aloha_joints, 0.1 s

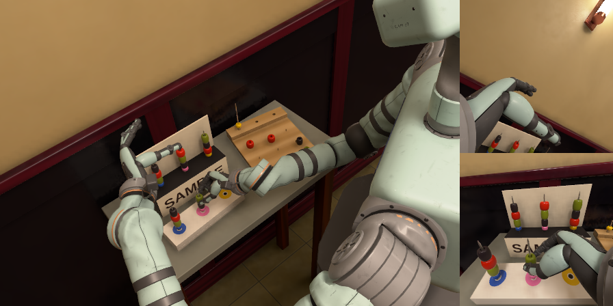R joints 26 9 -47 93 -1 -77 141, 501 26 83, 48 58 -66, 77 -64 0, 7, tips 15 25 104, 14 51 105, 5 38 52. L joints 31 47 -16 110 113 -33 49, 486 116 402, -7 -100 -4, -98 8 -19, 81, tips 13 10 103, 18 -89 104, 3 -89 105. Torso joints 367. Camera 17 538 962, 40 -56 -72, -87 -47 -12
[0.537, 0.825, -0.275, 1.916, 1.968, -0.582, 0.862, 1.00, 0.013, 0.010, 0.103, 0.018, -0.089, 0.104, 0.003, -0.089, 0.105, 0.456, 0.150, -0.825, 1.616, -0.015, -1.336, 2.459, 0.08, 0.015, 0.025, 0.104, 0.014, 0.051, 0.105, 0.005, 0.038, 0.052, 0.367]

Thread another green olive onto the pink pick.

[0.538, 0.825, -0.275, 1.915, 1.969, -0.583, 0.861, 1.00, 0.013, 0.010, 0.103, 0.018, -0.089, 0.104, 0.003, -0.089, 0.105, 0.457, 0.149, -0.825, 1.612, -0.015, -1.335, 2.459, 0.00, 0.015, 0.037, 0.101, 0.015, 0.039, 0.101, 0.005, 0.038, 0.053, 0.367]
